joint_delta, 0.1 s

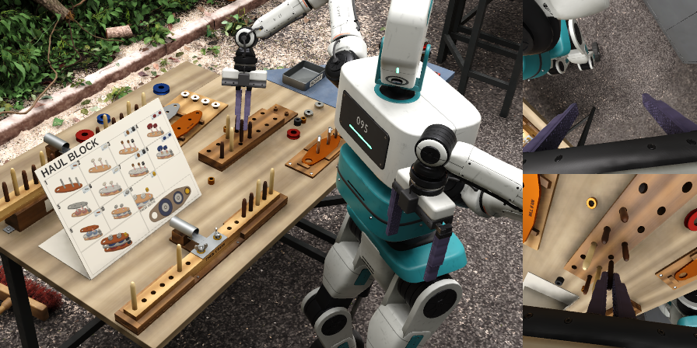R joints 46 123 -83 108 -45 55 81, 218 -513 100, 18 37 -91, -89 45 0, 10. L joints 30 110 13 140 -44 102 -129, 204 312 322, 0 0 -100, 0 100 0, 128. Torso joints 374. Base. Camera 942 1140 1319, -34 -71 -61, -91 40 5

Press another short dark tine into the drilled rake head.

R490530558565503518566490 L500499499500499499500500 B500500500
